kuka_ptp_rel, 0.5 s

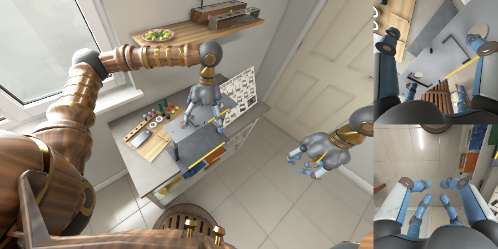R joints 91 84 -89 139 87 -95 47, 426 -410 249, 0 0 -100, 100 2 0, 38, tips 0 -29 179, 28 0 179, 0 29 178, -28 0 179. L joints 32 90 -84 116 94 -95 -138, 564 30 307, -3 -1 -100, 74 -68 -1, 176, tips 0 99 180, 116 0 177, 0 -97 180, -121 0 175. Torso joints 425. Base. Camera 110 13 803, 60 13 -79, 21 -98 0

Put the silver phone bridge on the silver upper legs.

R: GRIP(38.1)
L: PTP_REL {A1 0.28, A2 -1.20, A3 0.51, A4 -2.27, A5 2.27, A6 -0.39, A7 -1.91}
L: GRIP(161.2)
